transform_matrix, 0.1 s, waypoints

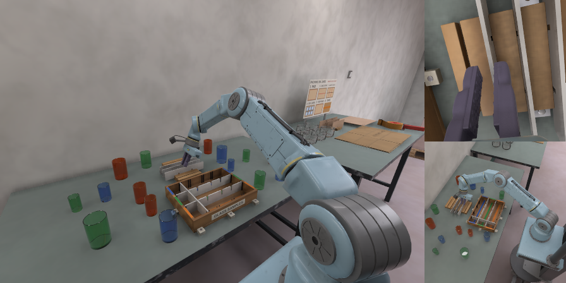R 722 -39 67, 0 46 -89, 100 1 0, 13. Base. Camera -4 315 476, 76 -54 -35, -58 -82 1
matrix: -0.005 1.000 -0.003 0.722 0.888 0.006 0.459 -0.039 0.459 0.000 -0.888 0.067; gripper: 0.013
base: 0.000 0.000 0.000

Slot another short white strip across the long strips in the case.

matrix: -0.004 1.000 -0.005 0.720 0.888 0.006 0.460 -0.038 0.460 -0.002 -0.888 0.048
